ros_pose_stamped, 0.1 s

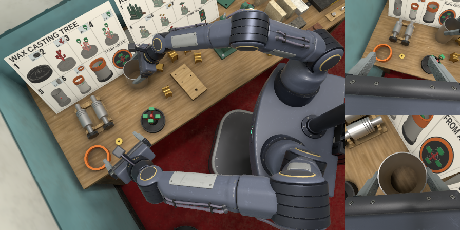R 688 -51 896, 55 25 -80, 42 -91 0, 89. L 593 280 1070, 63 -33 -71, -49 -87 -3, 110. Base. Camera 399 347 1873, 9 -25 -96, -96 -27 -2
right_pose: {position: {x: 0.6879, y: -0.0513, z: 0.8960}, orientation: {x: -0.926, y: -0.204, z: -0.309, w: 0.066}}
right_gripper: {position: 0.0891}
left_pose: {position: {x: 0.5931, y: 0.2802, z: 1.0702}, orientation: {x: 0.893, y: -0.239, z: 0.373, w: 0.084}}
left_gripper: {position: 0.1100}
base: {forward: 0.0000, left: 0.0000, turn_left: 0.000}

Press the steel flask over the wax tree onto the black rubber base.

right_pose: {position: {x: 0.6873, y: -0.0512, z: 0.8951}, orientation: {x: -0.927, y: -0.204, z: -0.308, w: 0.067}}
right_gripper: {position: 0.0791}
left_pose: {position: {x: 0.6311, y: 0.2922, z: 1.0414}, orientation: {x: 0.917, y: -0.158, z: 0.363, w: 0.056}}
base: {forward: -0.0001, left: 0.0000, turn_left: 0.000}
